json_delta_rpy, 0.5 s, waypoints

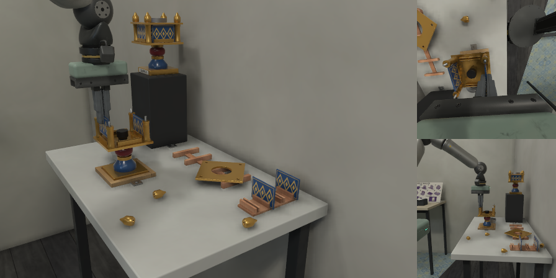R 481 174 144, 0 0 -100, -100 3 0, 2. Base. Camera 230 -583 357, 55 77 -32, 82 -57 1

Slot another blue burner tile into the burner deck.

{"arm": {"position": {"x": -0.3, "y": -0.1, "z": -15.3}, "rotation": {"roll": 0.0, "pitch": -0.1, "yaw": 0.0}, "grip": 0.00}, "base": {"forward": -0.2, "left": 0.0, "turn_left": 0.0}}
